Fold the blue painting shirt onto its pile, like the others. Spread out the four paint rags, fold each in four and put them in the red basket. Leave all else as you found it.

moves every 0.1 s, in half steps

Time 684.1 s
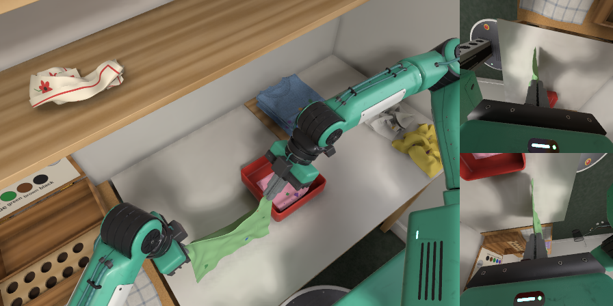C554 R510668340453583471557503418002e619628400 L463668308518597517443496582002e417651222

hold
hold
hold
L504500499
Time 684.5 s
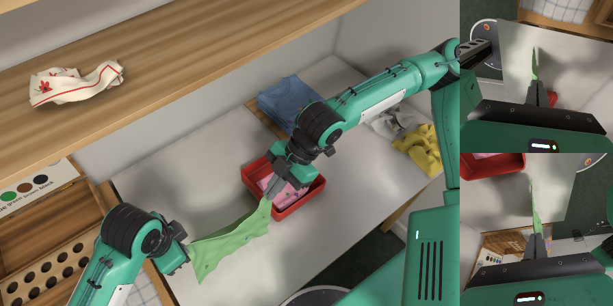C554 R510668340453583471557503418002e619628400 L463668308518597517443496582002e417651222

hold
hold
hold
hold
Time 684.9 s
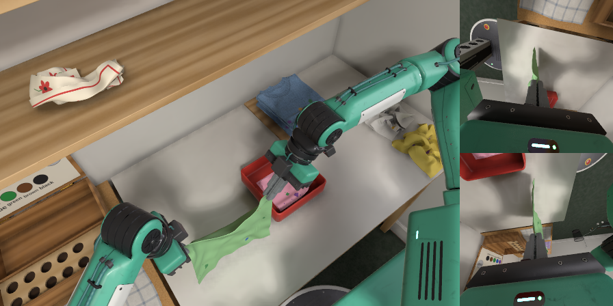C554 R510668340453583471557503418002e619628400 L463667308518597517443496582002e417651222

R501510502497500500500 L501510502499500498500
R497522507495500496500 L499522506495500496500
R494534512493500493500 L494534512491500494500
R492542516491500491500 L490542517489500495500
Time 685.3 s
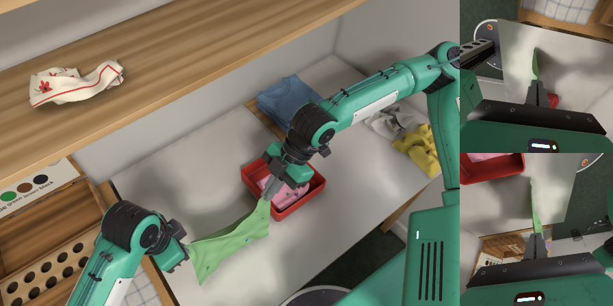C554 R509673342456583468556498417002e617631401 L462673310521597512443502582002e417653223

R487546524491502491500 L486544522491500494500
R484544529493506490500e483520507 L482542527491500494500
R480542531493510490500e481514504 L479542532491500494500
R477540533494510492500 L478540535492500496500
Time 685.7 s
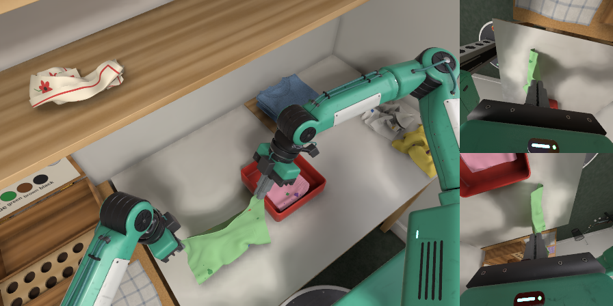C554 R505681347460584465553490416002e614637403 L458680316525597506444510582002e416655228

R478538535495510493500 L478540535495500496500
R478538535497510492500 L478538535495500496500e497502534
R478540535497510492500 L478540535493500497500e497498534
R478540535497512492500 L478540535494500499500e497506537
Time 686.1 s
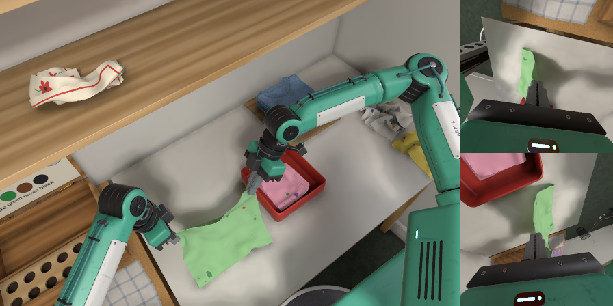C554 R500690355462586465546485412002e609641404 L453689323528596501444515582002e415656234

R478540535497512492500 L478540535496500498500e497508534
R478540535499512491500 L478540535496500498500
R478540535499512491500 L477538533494500499500
R478540535499512491500e472512498 L479540532494500499500
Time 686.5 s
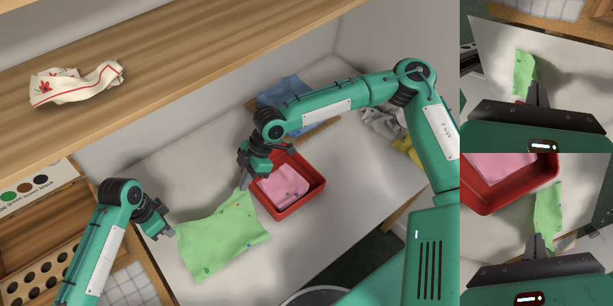C554 R494699364465588467536480409002e605645404 L447698332530595497445520581002e414658242

R478540535496512488500e469512498 L480540534496500501500
R477540533495512486500e463516497 L478540535497500500500
R478540535494512485500e463520497 L477540536497500500500
R478540535494514485500e462518495 L478540535497500500500
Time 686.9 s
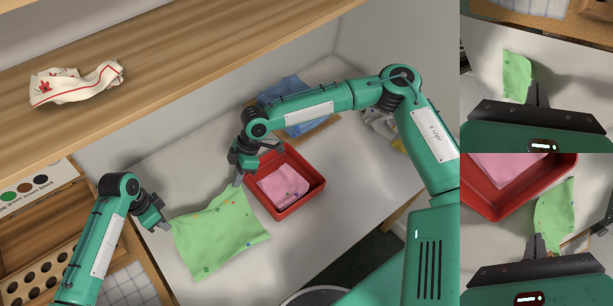C554 R489708372472590466525473407002e597648403 L442707340531595494445523580002e414660249

R478540535495514486500e461518493 L478538535496500501500
R478540535495512486500e460518492 L478540535496500501500
R477540533494512485500 L480540534496502501500
R477540533494512485500 L479540532
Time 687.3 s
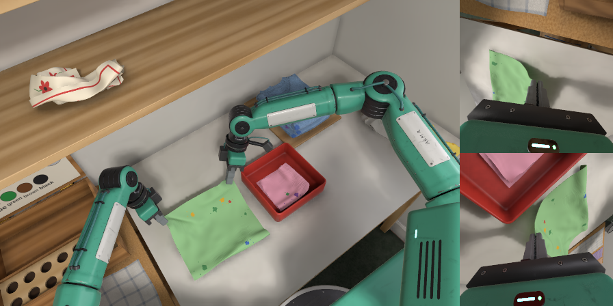C554 R483716379479591464513466407002e589652402 L437715347531595490446526580002e415663258

R478542535492510486500 L479540532498500501500
R480540534494510487500 L478538535497500502500
R480538531495510486500 L479538532
R482534530495510486500 L484534529
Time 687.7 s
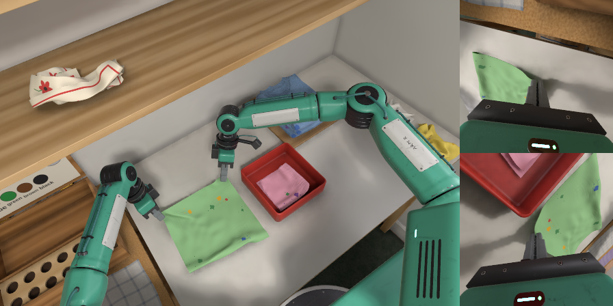C554 R478725386486591461502461408002e580659399 L432724355530595489446527579002e417666267

R486526522496506491500 L488526521498500501500
R490520514498504494500 L490518514
R497510507 L496508508500500503500
R501502502500502500500
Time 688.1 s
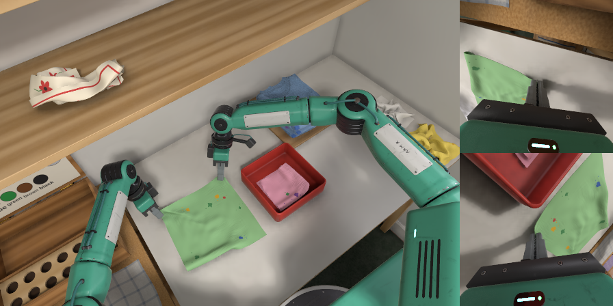C554 R476728389489591460498460408002e574663397 L429727358529595488445527579002e418668271

hold
hold
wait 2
R500502500
hold
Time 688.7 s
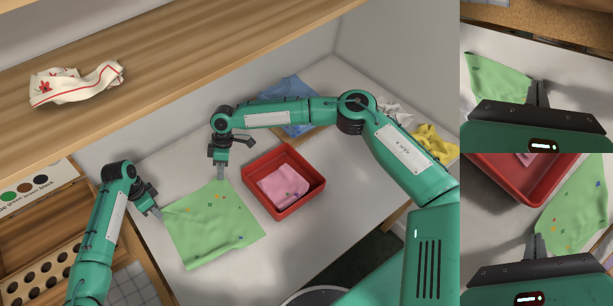C554 R476728389488591460498460409002e574663397 L430727358529595488445527579002e418668271

hold
R503500500
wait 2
R500498503 L501498504
R496496508502500499500e484494492 L497496510e509492520
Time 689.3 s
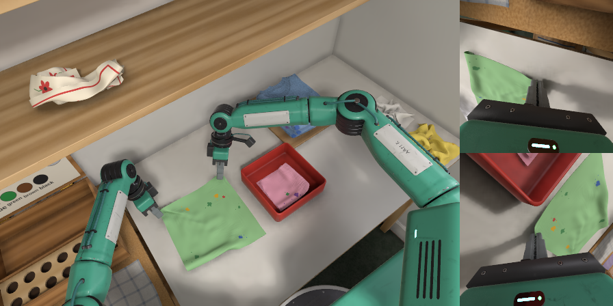C554 R476728390488591460498460409002e574663397 L429727358529595488445527579002e418668271

R490496514504500499500e479492488 L492494516
R488494521e475494486 L488494521
R486496525503500500500e474502484 L486496525
R484500526503500500500 L484498526
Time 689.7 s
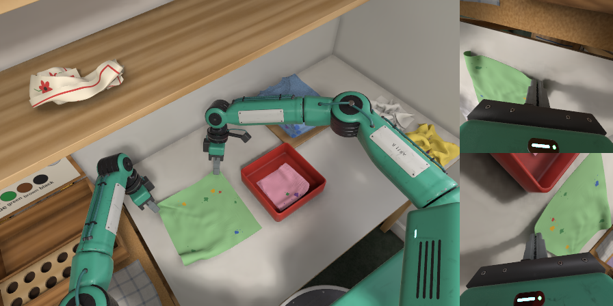C554 R472727395489592462498462408002e570662395 L426726363529595488445527579002e420667276

R483504524 L484502526
R487506524 L485506523
R490508517 L490506517
R494508512 L494506512
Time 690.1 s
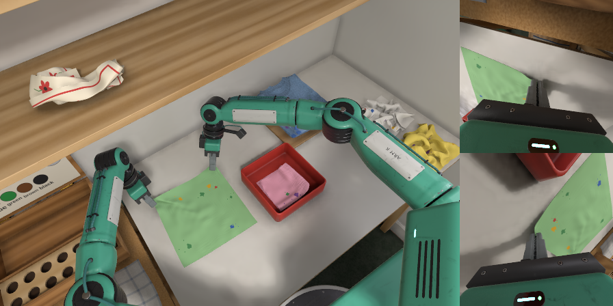C554 R469728399489592463498462407002e565664392 L423727368529595488445527579002e422668281

hold
R501500502
hold
hold
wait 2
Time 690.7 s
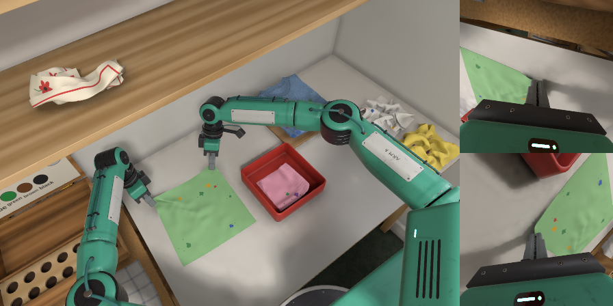C554 R469728400489592463498462407002e563665391 L422727368529595488445527579002e422668282

R504502502500500500510 L500500500500500500510
R503500505500500500512 L498500504500500500512
R503500510 L495500506
R503500515503500500511 L491498511500500500511
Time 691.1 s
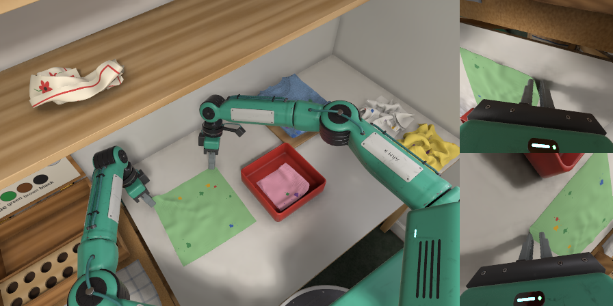C554 R469728402489592463498463407023e563665390 L421727369529595488445527579023e423668283

R505498524510502497500 L483496517503496505500
R505492531518504495506 L479492519505492511506
R504486527520504493500 L480488514508486514500
R504484517521506495500 L487484509506482515500e499478496
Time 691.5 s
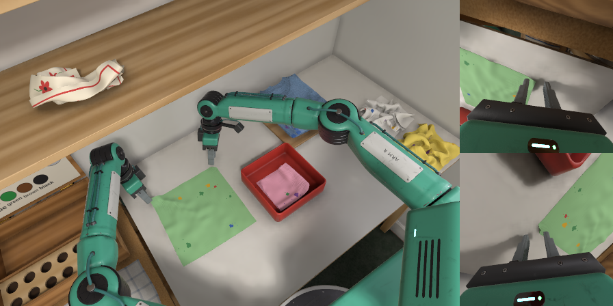C554 R469726407492596475494474404031e561662389 L417725373523597494438520576031e423667285

R505482507518506495500 L495480503506478515500
R504480499515506494500 L503476500503476515500
R503480493514504492500 L503480498502474513500
R504482495514504495503 L505482497502474513503
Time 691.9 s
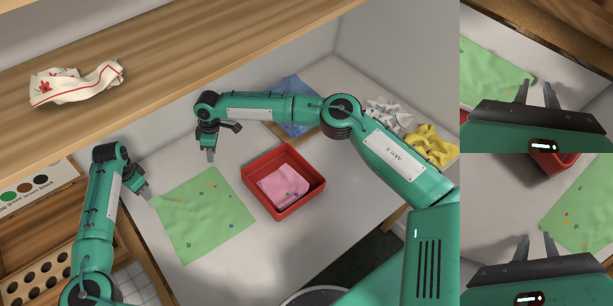C554 R469721408496599487489486402031e561656388 L416721373513599499423511563033e422663281

R504490492512506496500e494476492 L507488495501472512500
R504494492511506495500 L509492496500472510500
R504498488509504496500 L508498494499472508500
R502500486506504498500 L510502493499472508500
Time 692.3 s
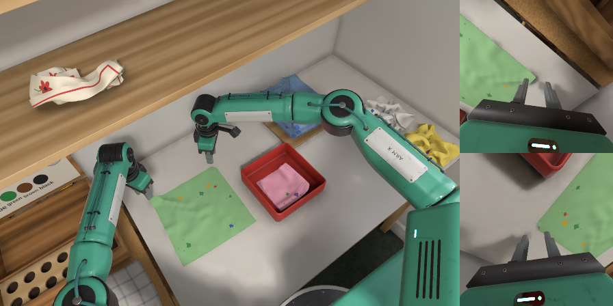C554 R469720406498600494486493401034e561652387 L417719372507600501413506548034e421660278

R504502485506504498500 L513502491499472508500
R504502485506504498500 L516500491499472506500e500486497
R503502483506502498500 L515500490499474506500e500488497
R503502483505502497500 L515502490499476506500
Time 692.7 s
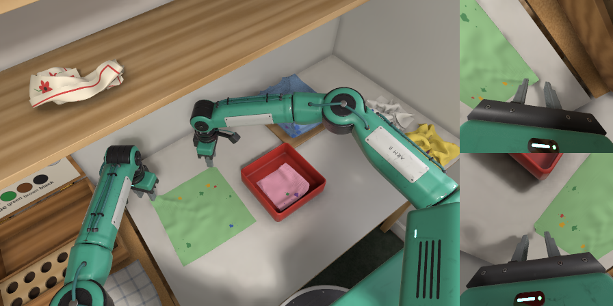C554 R469721403499600499483498401034e561649387 L420719370501600501404501527034e420658276

R502502486503502498500 L511502492498480504500
R503502490 L508500494500486503500
L508500497
L506500498500498500500
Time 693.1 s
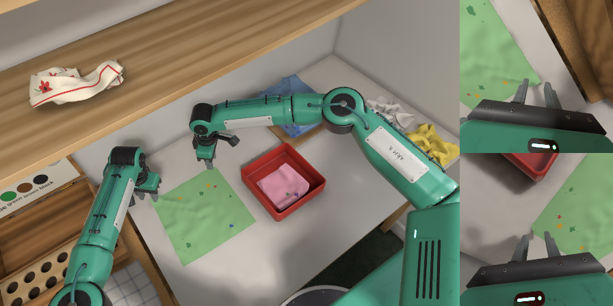C554 R469721401500600500482500402034e561649386 L421720369499600501402499519034e420658275

L502500499
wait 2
R503500498
R504504499 L504502502
R505508504 L505508504
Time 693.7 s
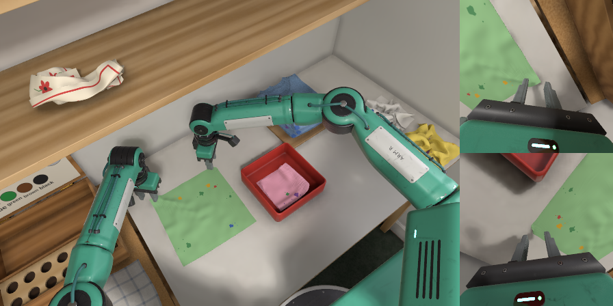C554 R469721401500600499482500402034e561649386 L421720369500600500402500519034e420658276

R505514507 L506514508
R504520509 L505522511
R504526509 L505526511
R503530505 L505530507
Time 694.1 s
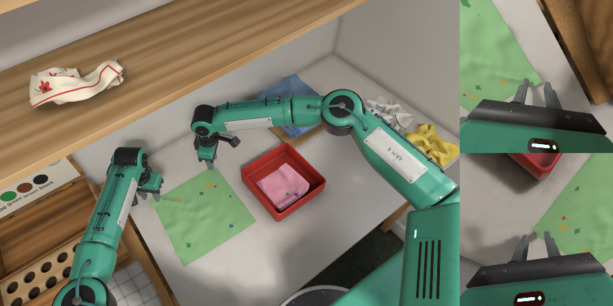C554 R470725403500600499482499402034e561652387 L422724371500600500402500519034e421660278

R504532502e490516497 L504530502
R504530499503502500500 L503530500
R503524498 L502526499
R503520498500500500500 L502520499
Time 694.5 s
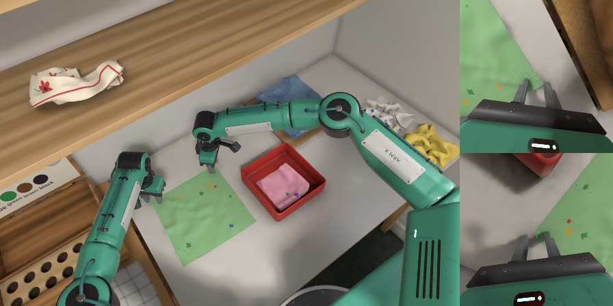C554 R470731403500600501481501402034e560654387 L422730372500600500402500519034e421663279

R502514499500500500493 L503512498500500500493
R503506498500500500500 L506504498
R502506496500500500493 L506504498500500500492
R502506496
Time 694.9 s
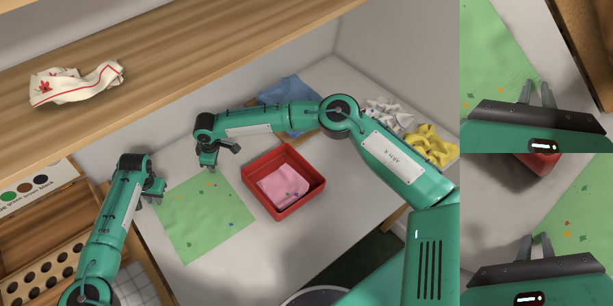C554 R470732403500600500482500402021e560655387 L423731372500600501402500519021e421664279

R502504496500500500493 L504502499498500501493
R502504496 L506502498
R502504496500500500493 L506502498500500500493
R503504493500500500493 L506500498500500500493
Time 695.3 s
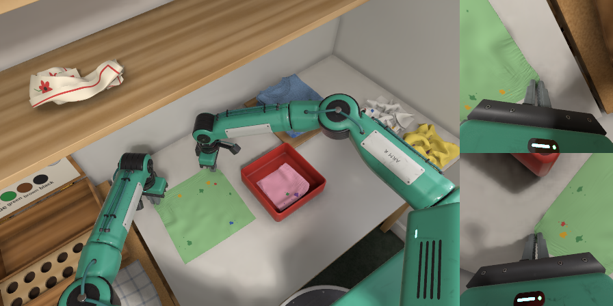C554 R470732402500600500482500402004e560655387 L424731372500600500402500519005e421664279

R504502495500500500495 L506500498500500500495
hold
R503500498 L502498499
hold
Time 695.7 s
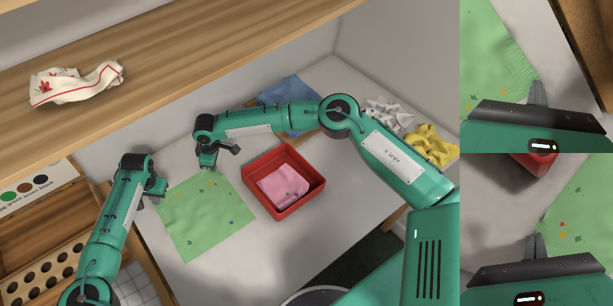C554 R470732401500600500482500402002e560655387 L424731372500600500402500519000e421664279

hold
hold
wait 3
L503496498
L502490499501500502520e502486503
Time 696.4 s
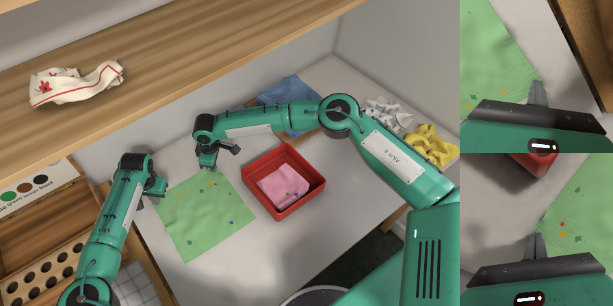C554 R470732401500600500482500402002e560655387 L424731372500600500402500519000e421663279

L500490500e503488508
L498492501500500500535
hold
hold
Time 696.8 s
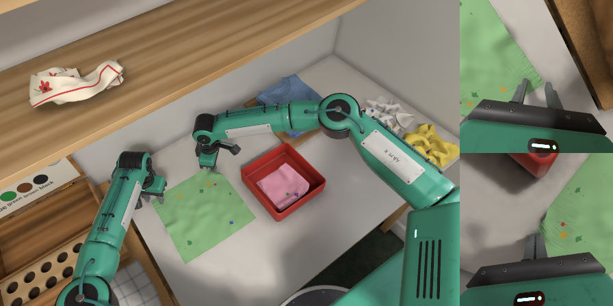C554 R470732401500600500482500402002e560655387 L423729372500600501402500519038e421662279

hold
hold
L502506499
L502510499
L502516499
